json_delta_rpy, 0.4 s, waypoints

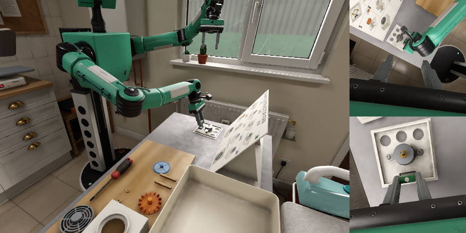R 682 -29 42, 33 -6 -94, -22 -98 -1, 29. L 673 54 433, 6 -37 -93, -98 -19 1, 56. Base. Camera 810 -886 525, -28 84 -47, 94 33 3

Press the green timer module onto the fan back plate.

{"right": {"position": {"x": -0.4, "y": -0.2, "z": -19.5}, "rotation": {"roll": 0.0, "pitch": 0.1, "yaw": 0.0}, "grip": 0.00}, "left": {"position": {"x": -0.4, "y": 0.0, "z": 0.3}, "rotation": {"roll": 0.1, "pitch": 0.0, "yaw": 0.0}}}
